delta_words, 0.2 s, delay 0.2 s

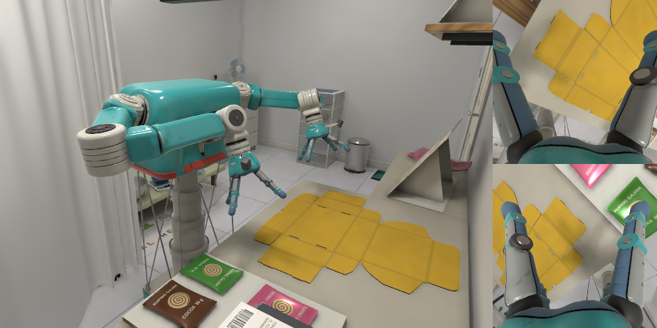R 30 365 720, 32 92 -23, -74 39 55, 126, tips 0 -89 114, 90 0 113, 0 90 113, -91 0 113. L 286 365 1072, 28 92 -28, 69 -39 -61, 126, tips 0 98 106, 99 0 106, 0 -99 106, -99 0 106. Base. Camera 1327, 1 34 94, 100 -2 0

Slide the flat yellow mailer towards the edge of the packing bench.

R right 94 down 25 near 49 tipnear 7 ccw 1 tipright 10t500498497i514500486m500514486r486500486 L right 86 down 23 near 50 tipnear 8 cw 6 tipright 8t500500500i500500500m500500500r500500500 B500500500
